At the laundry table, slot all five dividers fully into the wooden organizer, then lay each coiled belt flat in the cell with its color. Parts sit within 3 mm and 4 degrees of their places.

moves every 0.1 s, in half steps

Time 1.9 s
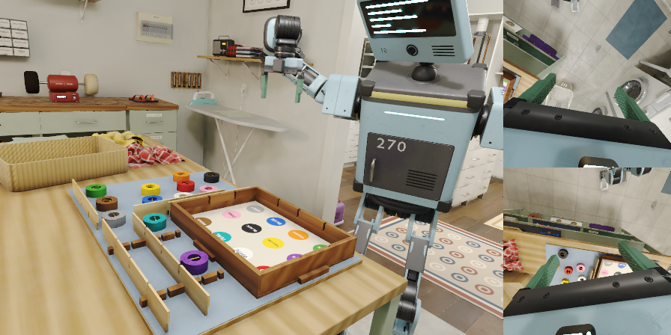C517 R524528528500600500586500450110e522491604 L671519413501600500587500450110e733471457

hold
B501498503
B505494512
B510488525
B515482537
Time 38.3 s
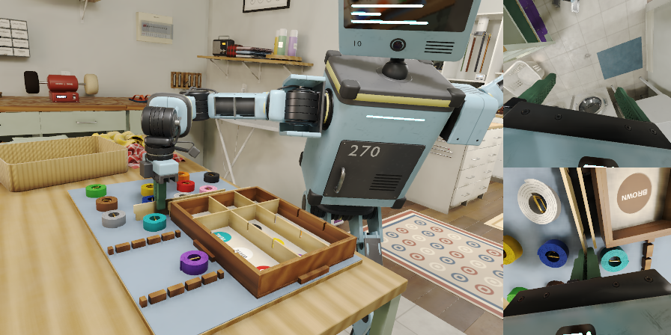C517 R447593448499600500560500420003e457536525 L694518428500600500600500507110e722472499

R500492500
R500476500
R500454500
R500430500
R520426489e495498480
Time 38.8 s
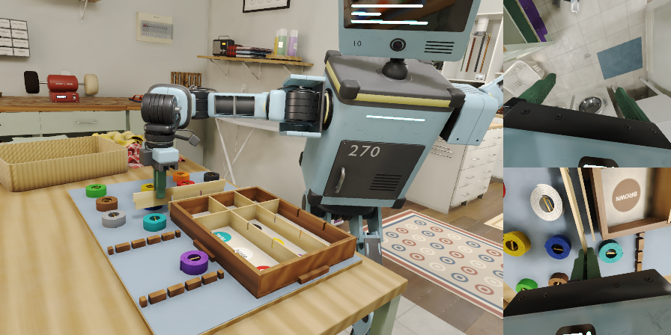C517 R447584448499600499559500420003e457535524 L694519428500600501600500507110e722472499

R555440468502500500500e492496460
R588462446e491488440
R607484433e493482426
R617496429e496480414
R619500427
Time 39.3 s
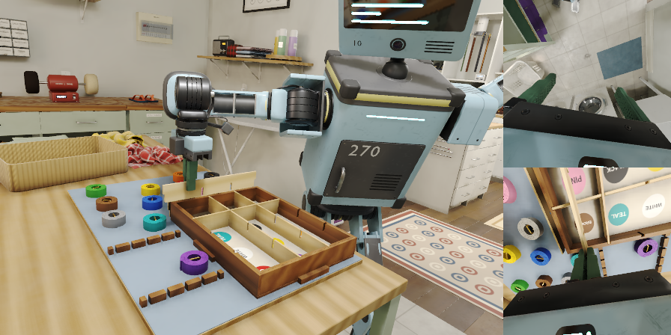C517 R471575433499600500559501420003e455532507 L694519428500600501600500507110e722472499

R615502429
R609506435
R586514448
R549522468
R519522487
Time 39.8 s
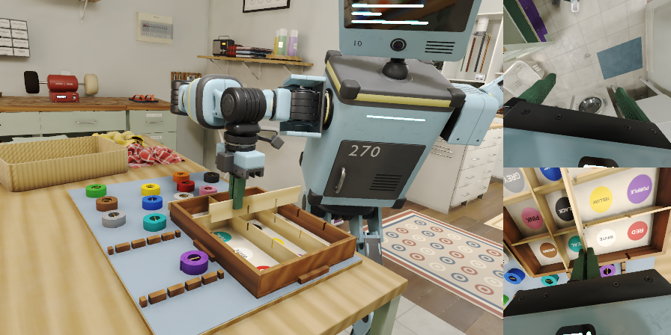C517 R496578418500600501559501420003e458527485 L694519428500600501600500507110e722472499

R506514496
R500506500
hold
hold
hold
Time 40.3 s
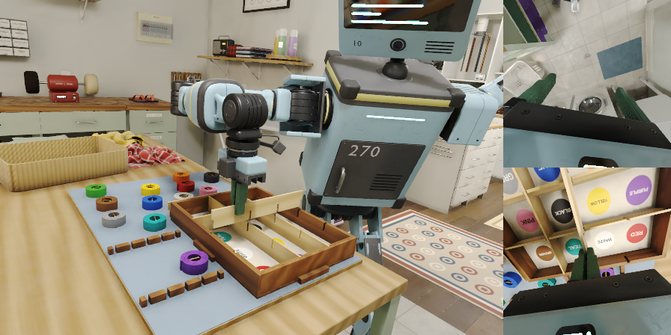C517 R497580418500600500559500420003e458527484 L694519428500600501600500507110e722472499

R500504500
R500508500
R500518500498500504500
R498526500496500506500
R498526500
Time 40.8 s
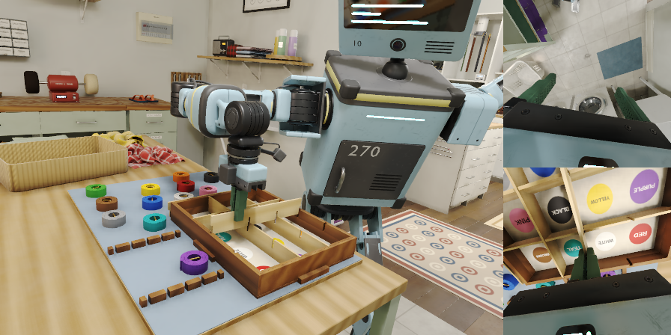C517 R497584418497600498559500420003e458528484 L694519428500600501600500507110e722472499

R500522500
R502512500
R504506502
R502508502502500498500
R500514502504500494500
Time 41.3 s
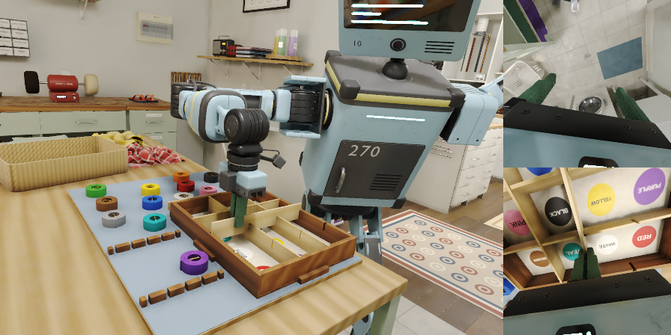C517 R497587418498600499559500420003e458528484 L694519428500600501600500507110e722472499

R500520500
R500522500
R500520498
R498516500
R500510500
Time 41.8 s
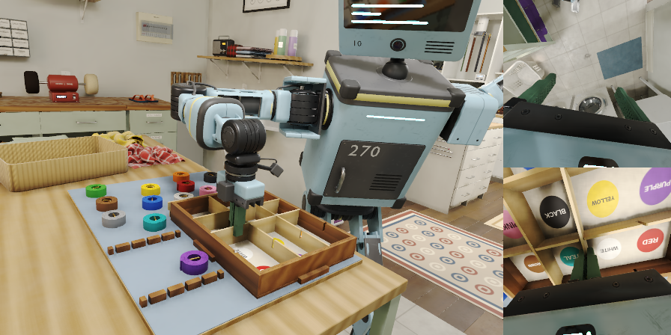C517 R497592418500600500560500420003e458529484 L694519428500600501600500507110e722472499

R500504500
hold
hold
R500504500500500500510
R500504500500500500506
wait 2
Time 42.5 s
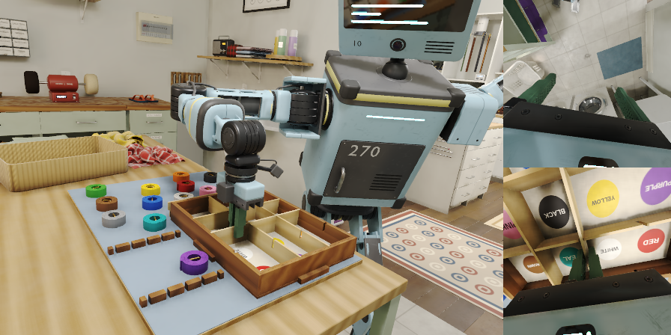C517 R497593418500600500560500420008e458529484 L694519428500600501600500507110e722472499

R500492500
R500482500
R500466500
R500448500
R493444520
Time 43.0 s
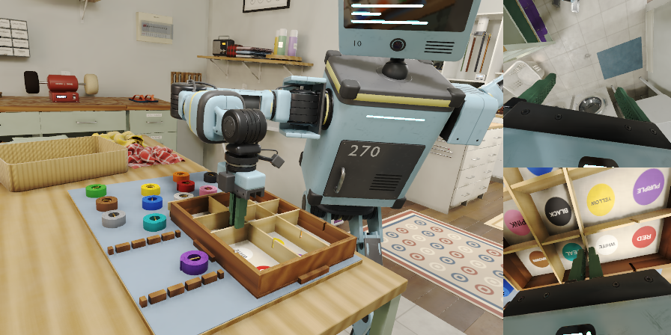C517 R497586418500600500560500420008e458528484 L694519428500600501600500507110e722472499

R480454553
R468472586
R459488610500498500500e485520619
R455498620e494532634 Le502504500
R455502624e508536642
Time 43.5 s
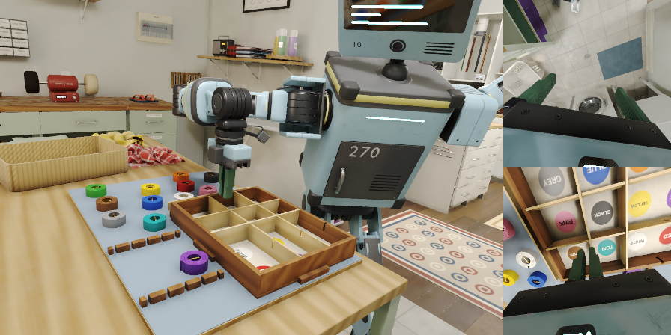C517 R488578442500600499560500420008e455532511 L694519428500600501600500507110e722472499

R459508616e522532637
R461518606
R470524581e532504599
R484528543e520490555
R495526514e507490522 Le496494502
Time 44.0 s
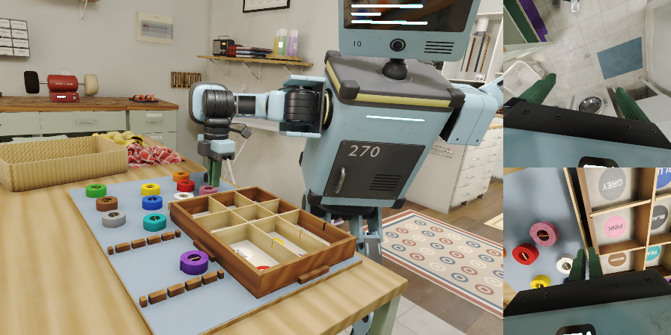C517 R479582465500600499560500420008e462536540 L694518428500600500600500507110e722472499

R498516502
hold
hold
hold
R500504500
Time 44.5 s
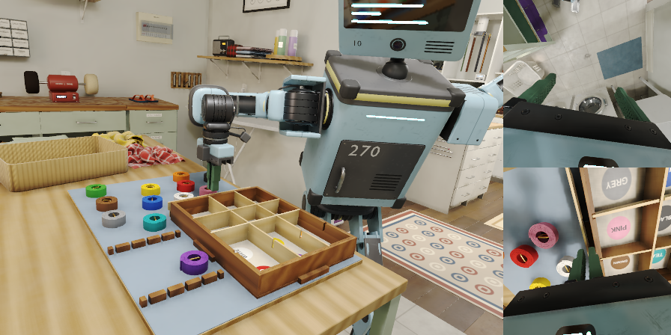C517 R479585466499600500560500420008e462536541 L694519428500600501600500507110e722471499

R500506500500502500500
R500510500
R500512500
R500512500
R500512500
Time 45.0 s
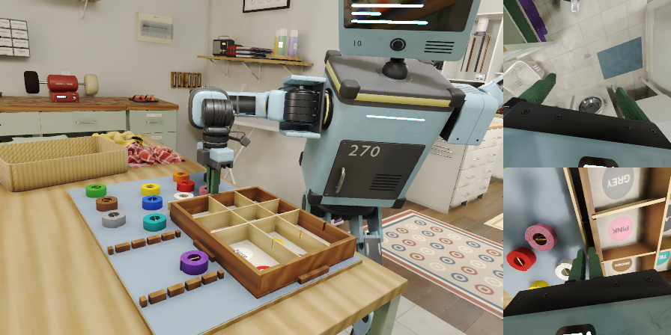C517 R479588466499600500560500420008e462535541 L694519428500600501600500507110e722471499

R500510500
R500508500
R500506500
hold
hold
hold
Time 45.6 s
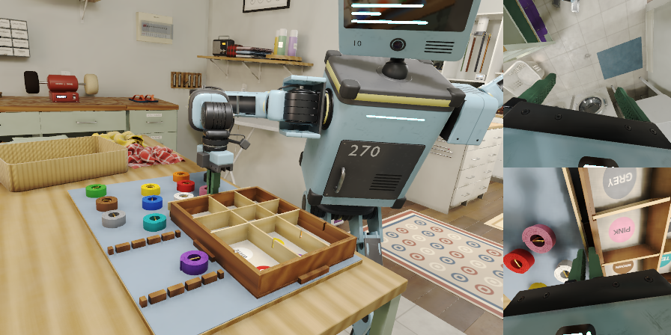C517 R479590466500600500560500420008e462535541 L694519428500600501600500507110e722471499

R500508500
R500514500
R500516500
R500514500
R500508500
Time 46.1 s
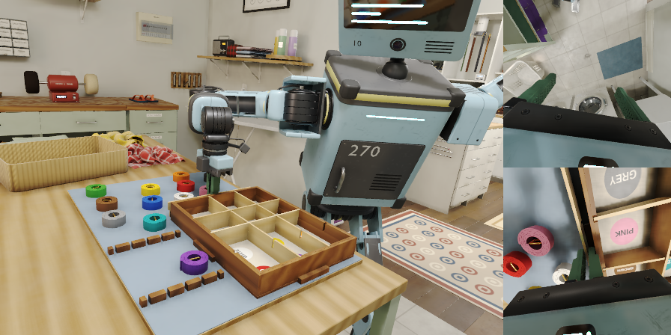C517 R479593466500600500560500420008e462535541 L694519428500600501600500507110e722471499

hold
hold
R500500500500500500492
hold
hold
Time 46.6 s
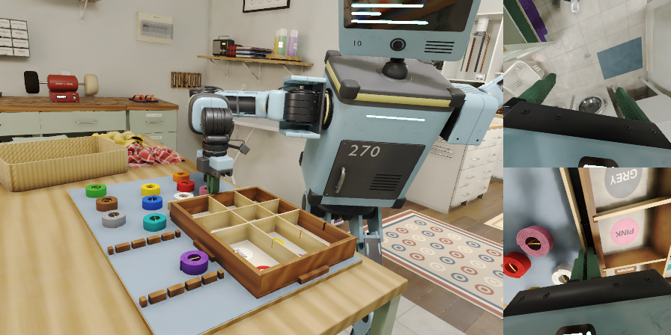C517 R479593466499600500560500420003e462535541 L694519428500600501600500507110e722471499

hold
R500498500
R500484500e500506502
R500466500e500506502
R500440500e500504494
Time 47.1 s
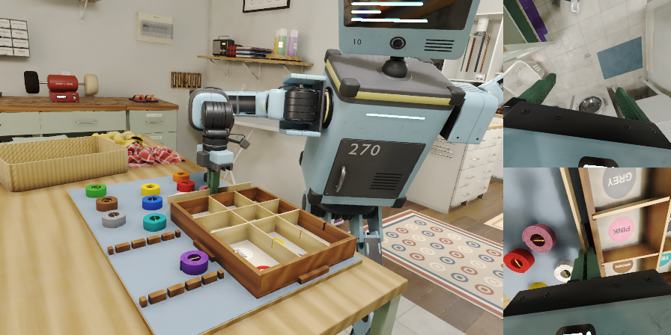C517 R479588466500600500559500420003e462536542 L694519428500600501600500507110e722471499

R504424496e495500482
R527432469e480496445
R551450434
R568474409
R579494396
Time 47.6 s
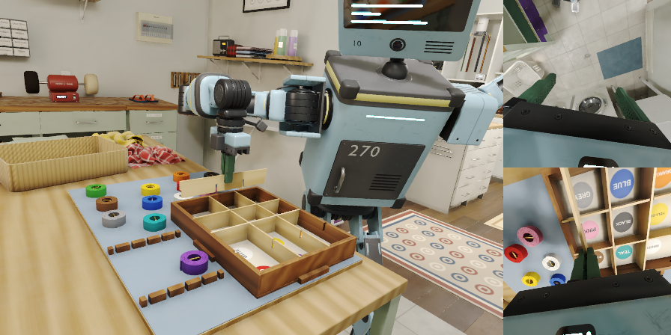C517 R491575451499600500559501420003e456532522 L694519428500600501600500507110e721471499

R585498392
R585498394
R583498392
R583500392
R578504398e545482376
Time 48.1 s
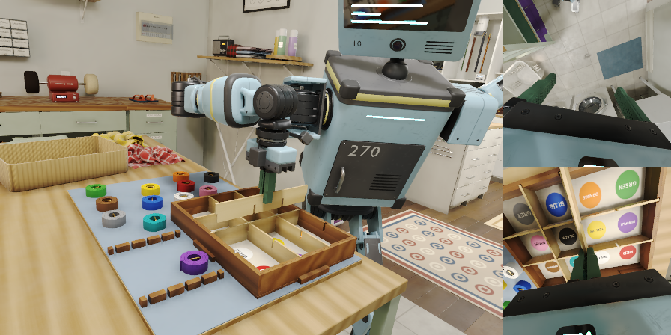C517 R514575421500600501560501420003e460527480 L694519428500600501600499507110e721471499

R568508411
R545516440
R523524469
R505518488
R500510498
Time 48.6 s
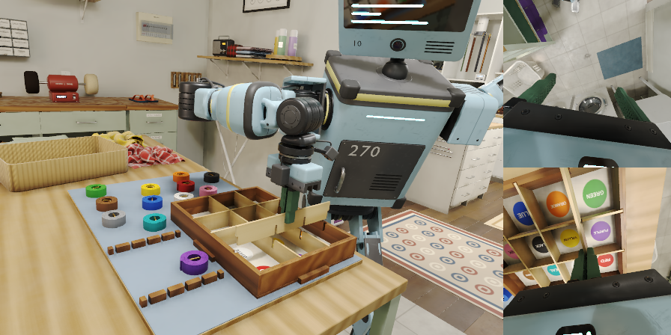C517 R523579410500600500559500420003e468526464 L694519428500600501600500507110e722471499

hold
hold
hold
R498504500
R498510500
R498522500498500502500
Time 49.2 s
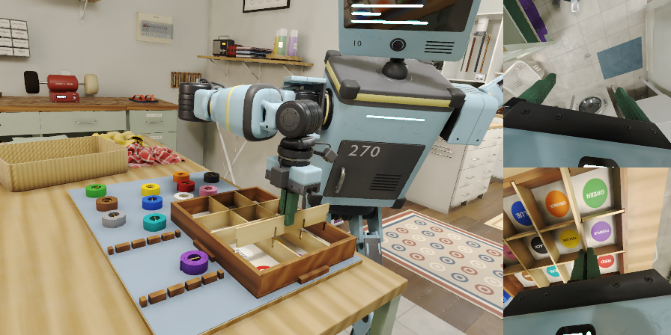C517 R523581410500600500560500420003e467527464 L694519428500600501600500507110e722471499

R498530498496500506500
R500528500
R502522500
R502512500
R502506502
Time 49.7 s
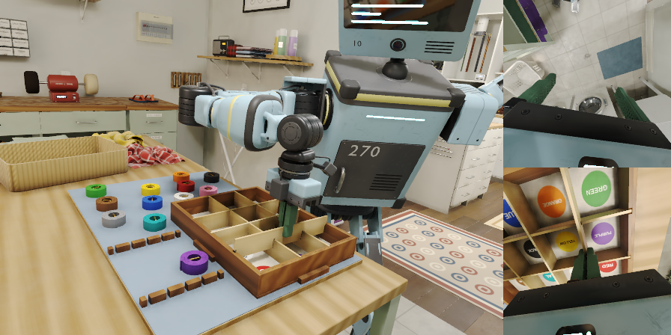C517 R523587410497600498560500420003e468529463 L694519428500600501600500507110e722471499

R502506502502500496500
R500510502504500494500
R500516500
R500522500
R500520498
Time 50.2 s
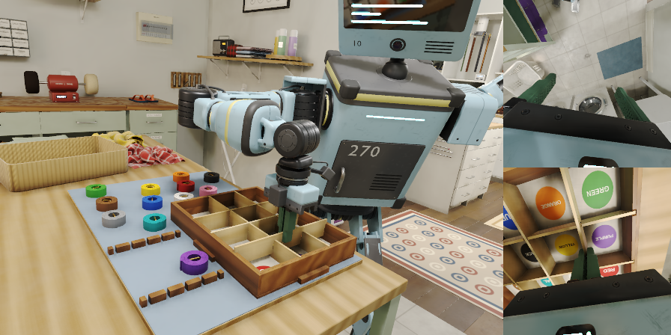C517 R523591410500600500560500420003e467530464 L694519428500600501600500507110e722471499

R500516500
R498510500
hold
hold
hold
R498504500500500500540
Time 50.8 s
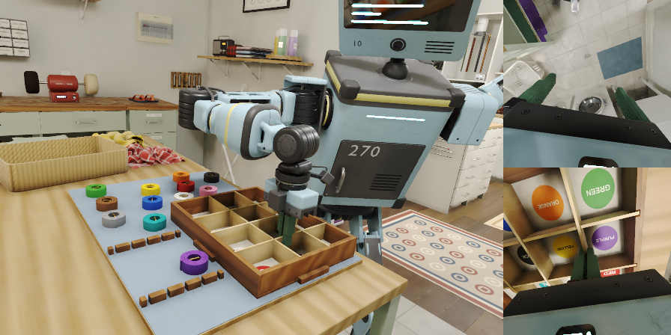C517 R523592410500600500560500420003e467531464 L694519428500600501600500507110e722471499

R498504500500500500540
R500502500500500500540
R500498500500500500540
R500498500500500500528
hold
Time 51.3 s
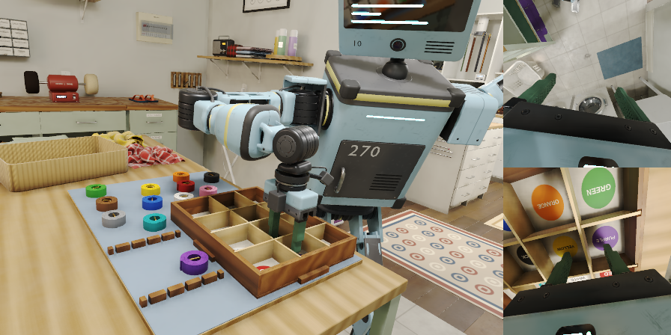C517 R523593410500600500560500420060e467531464 L694519428500600501600500507110e722471499

hold
hold
R500494500
R500482500
R500466500
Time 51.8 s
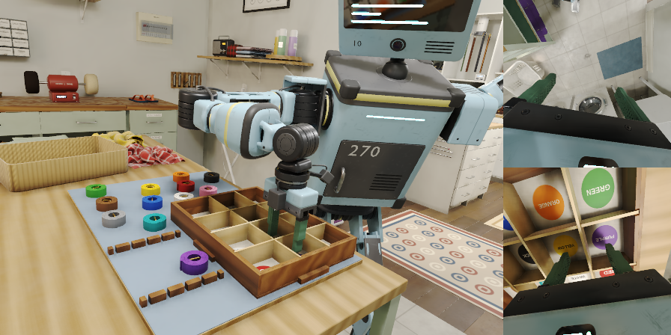C517 R523591410500600500560500420066e467530464 L694519428500600501600500507110e722471499

R500448502
R482446495500502500500
R447458480500508500500e491482516
R412474468502514500500e485488527
R390488461502518500500e487498525
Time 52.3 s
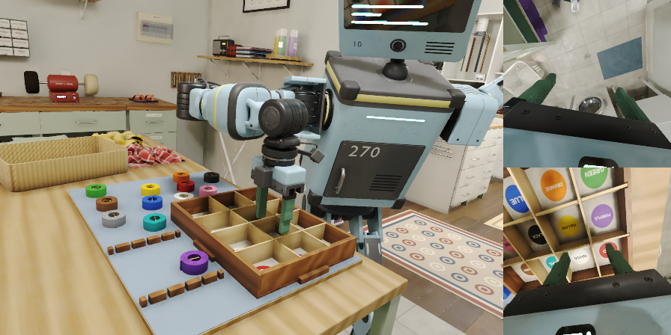C517 R512579406500600500555500416066e465527468 L694519428500600501600500507110e722472499

R380498457500520500500e487500525
R378504455500522500500
R390514459498520502500
R410536466498516502500
R439550477500510502500
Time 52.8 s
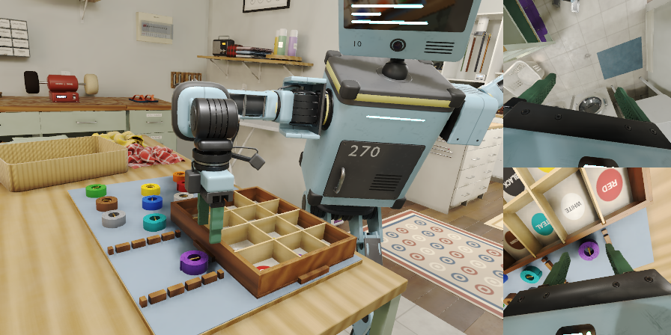C517 R481583396500600500539500408066e464528470 L694519428500600501600500507110e722472499

R471546487
R494532494
R500518500498500500500
hold
R500502500
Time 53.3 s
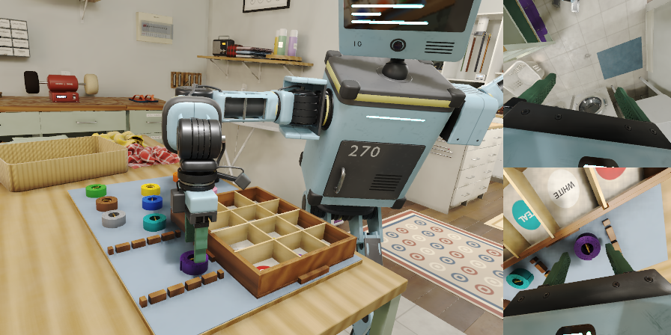C517 R478590394500600500537500407066e464530470 L694519428500600501600500507110e722472499

hold
hold
hold
R502510500
R502522500
R500526500
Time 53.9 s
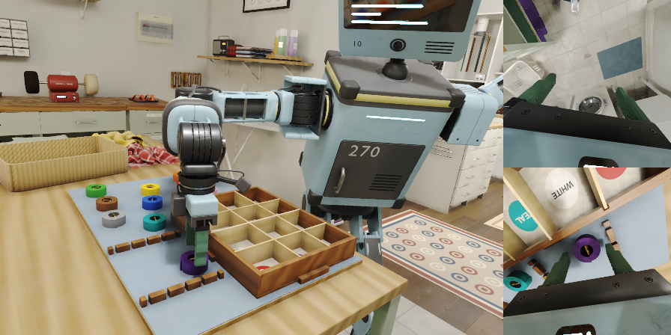C517 R478593394500600500537500407066e464531469 L694519428500600501600500507110e722472499

R498522500
R500514500
hold
hold
hold
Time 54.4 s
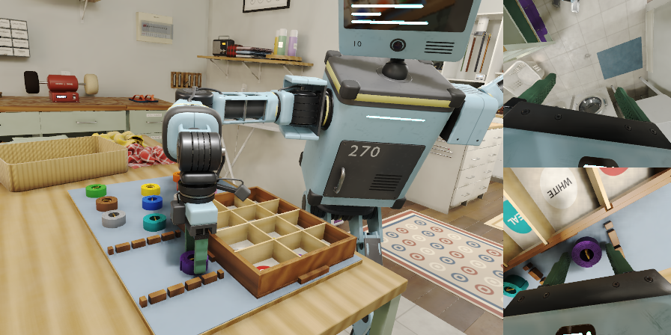C517 R478596394500600500537500407066e464531469 L694519428500600501600500507110e722472499

R500500500500500500460
R500500500500500500460
R500500500500500500460
R500500500500500500490
R500490500500500500490
R500476500500500500490
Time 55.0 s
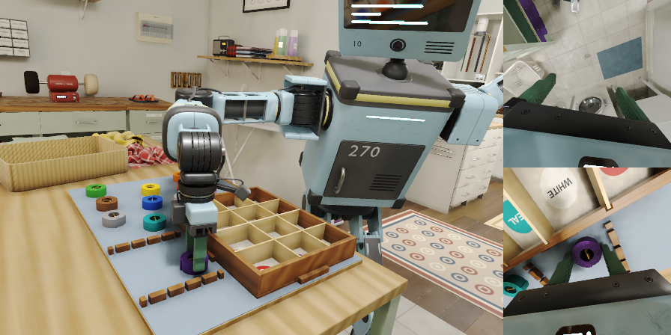C517 R478595394500600500537500407053e464531469 L694519428500600501600500507110e722472499

R500454500
R500430500
R520424505500508500500
R559440513502520500500e502478498
R593464518502532500500e506482492
